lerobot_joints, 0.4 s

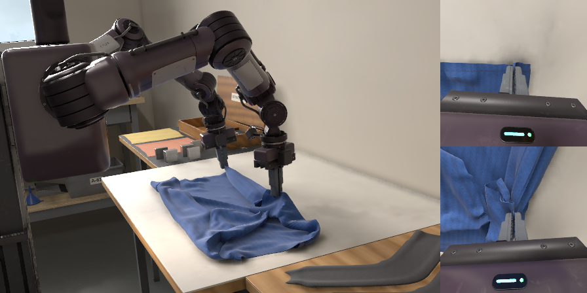R joints 107 1 -129 71 -57 28 -130, 557 -17 885, 0 0 -100, 92 39 0, 4. L joints -60 138 22 83 -39 21 37, 565 399 861, 14 1 -99, 99 -8 14, 3. Torso joints 711. Base. Camera 9 -1168 1307, 32 92 -22, 94 -34 -8
{"right_j1.pos": 107.0, "right_j2.pos": 0.5, "right_j3.pos": -129.0, "right_j4.pos": 70.9, "right_j5.pos": -57.3, "right_j6.pos": 27.9, "right_j7.pos": -130.3, "right_grip.pos": 4, "left_j1.pos": -60.4, "left_j2.pos": 138.3, "left_j3.pos": 22.3, "left_j4.pos": 83.1, "left_j5.pos": -38.5, "left_j6.pos": 20.9, "left_j7.pos": 37.1, "left_grip.pos": 3, "t1.pos": 710.8, "forward.pos": 0.0, "left.pos": 0.0, "turn_left.pos": 0.0}

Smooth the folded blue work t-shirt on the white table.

{"right_j1.pos": 106.8, "right_j2.pos": -0.1, "right_j3.pos": -129.4, "right_j4.pos": 68.9, "right_j5.pos": -57.7, "right_j6.pos": 28.9, "right_j7.pos": -130.5, "right_grip.pos": 5, "left_j1.pos": -60.4, "left_j2.pos": 138.0, "left_j3.pos": 22.4, "left_j4.pos": 83.1, "left_j5.pos": -38.3, "left_j6.pos": 20.3, "left_j7.pos": 37.5, "left_grip.pos": 5, "t1.pos": 710.8, "forward.pos": 0.1, "left.pos": 0.0, "turn_left.pos": 0.0}
